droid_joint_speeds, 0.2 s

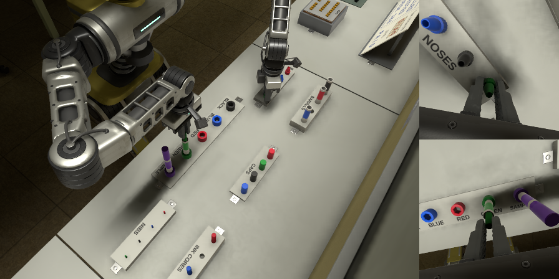R joints 95 39 -98 133 -91 83 -86, 295 -105 140, 0 0 -100, -1 -100 0, 11. L joints 97 56 -125 115 -99 62 -80, 374 250 29, 0 0 -100, 64 -77 0, 18. Torso joints 360. Base. Camera 667 -479 906, -33 43 -84, 80 60 0

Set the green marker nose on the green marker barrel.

[-0.21, -0.05, -0.27, -0.06, -0.39, -0.19, 0.03, 0.92, -0.09, -0.04, -0.03, -0.06, -0.07, -0.08, 0.02, 0.87, 0.037, 0.000, 0.000, 0.00]
